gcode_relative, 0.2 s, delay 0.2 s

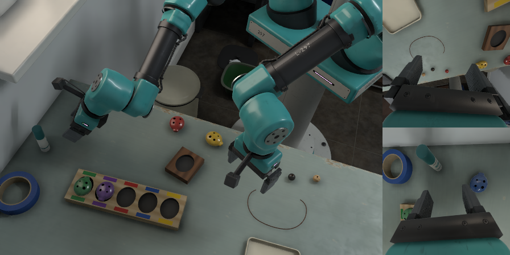R 922 -160 85, 45 -40 -80, -74 -67 -8, 64. L 700 263 159, 0 0 -100, 0 -100 0, 94. Camera 1141 501 963, -42 -42 -81, -75 66 4

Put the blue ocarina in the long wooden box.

T1 G91 G1 X-10.8 Y-19.0 Z-1.4 A1.1 B1.7 C-7.7 S63.9
